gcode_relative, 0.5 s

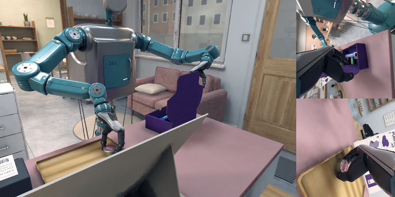R 507 -362 822, 8 -37 -93, 98 18 1, 41, tips 15 17 124, 21 73 125, 4 72 125. L 570 194 978, 44 -37 -82, 68 73 4, 36, tips 15 -21 124, 21 -73 125, 4 -73 125. Base. Camera 1012 -741 1223, -62 72 -31, 76 65 2

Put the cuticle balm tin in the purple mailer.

T1 G91 G1 X-0.1 Y0.1 Z31.3 A0.0 B-0.1 C0.5 S25.8
T1 M100 (thumb) 0.0 -3.1 1.0
T1 M100 (index) -0.5 1.6 0.3
T2 G91 G1 X0.0 Y0.0 Z0.0 A0.0 B0.0 C0.0 S36.5
